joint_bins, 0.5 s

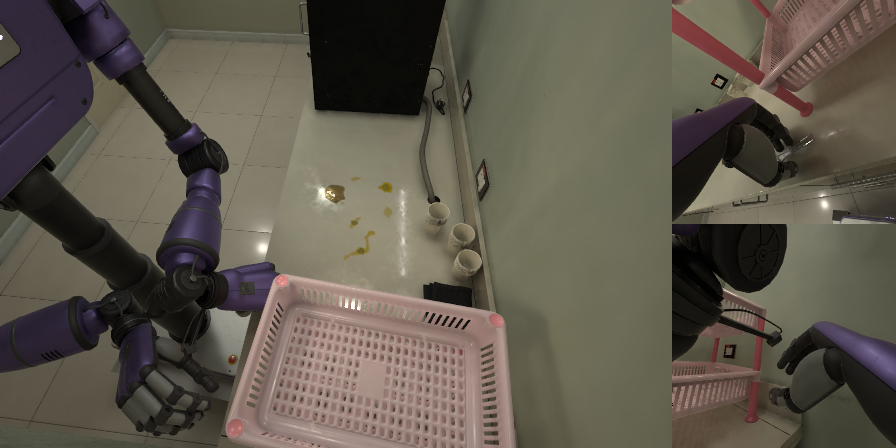R joints -26 13 -36 111 -104 -73 130, 500 -307 163, 87 -22 -45, 22 -63 74, 50, tips 26 44 218, 37 120 220, 7 120 219, -22 121 213, -48 125 191. L joints 25 -2 -68 91 -18 -111 77, 541 -25 33, -9 22 -97, -93 -37 0, 38, tips 26 -50 218, 42 -114 219, 11 -114 219, -17 -70 116, -37 -69 104. Torso joints 748. Camera 837 -336 1031, -13 54 -83, 98 21 -1

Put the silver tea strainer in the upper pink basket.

128 128 128 128 128 128 128 75 128 128 128 128 128 128 128 128 128 128 128 128 128 128 128 133 129 123 126 135 128 133 35 128 120 128 128 134 128 128 134 128 128 128 128 128 128 128 129
